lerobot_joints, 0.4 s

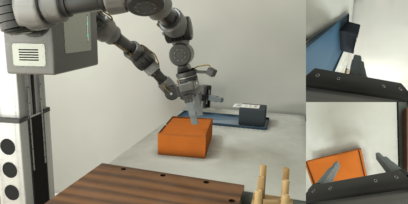R joints 100 3 -117 92 -64 -6 0, 567 -50 139, 26 -1 -97, -3 -100 0, 110. L joints 39 56 -89 53 48 36 1, 620 490 92, 84 -55 -4, 3 -2 100, 0. Torso joints 775. Base. Camera 679 -1144 410, -23 95 -20, 97 23 0
{"right_j1.pos": 100.1, "right_j2.pos": 3.3, "right_j3.pos": -116.7, "right_j4.pos": 91.5, "right_j5.pos": -63.6, "right_j6.pos": -5.7, "right_j7.pos": -0.2, "right_grip.pos": 100, "left_j1.pos": 39.4, "left_j2.pos": 56.2, "left_j3.pos": -89.1, "left_j4.pos": 53.2, "left_j5.pos": 48.5, "left_j6.pos": 35.6, "left_j7.pos": 0.8, "left_grip.pos": 0, "t1.pos": 774.8, "forward.pos": 0.0, "left.pos": 0.0, "turn_left.pos": 0.0}

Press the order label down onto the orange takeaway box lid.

{"right_j1.pos": 100.0, "right_j2.pos": 3.4, "right_j3.pos": -116.7, "right_j4.pos": 91.5, "right_j5.pos": -63.6, "right_j6.pos": -5.7, "right_j7.pos": -0.4, "right_grip.pos": 64, "left_j1.pos": 40.4, "left_j2.pos": 52.2, "left_j3.pos": -88.1, "left_j4.pos": 48.7, "left_j5.pos": 46.6, "left_j6.pos": 36.4, "left_j7.pos": 0.6, "left_grip.pos": 24, "t1.pos": 774.8, "forward.pos": 0.1, "left.pos": 0.0, "turn_left.pos": 0.0}
